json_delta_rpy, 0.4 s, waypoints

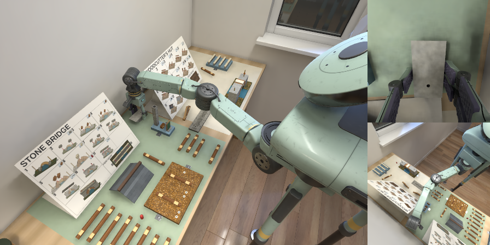R 910 105 21, 0 0 -100, 98 22 0, 53. Base. Camera 120 578 887, 48 -50 -72, -72 -69 0

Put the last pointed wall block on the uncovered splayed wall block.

{"arm": {"position": {"x": 0.0, "y": -0.3, "z": 25.1}, "grip": 0.31}, "base": {"forward": 0.1, "left": -0.2, "turn_left": 0.0}}
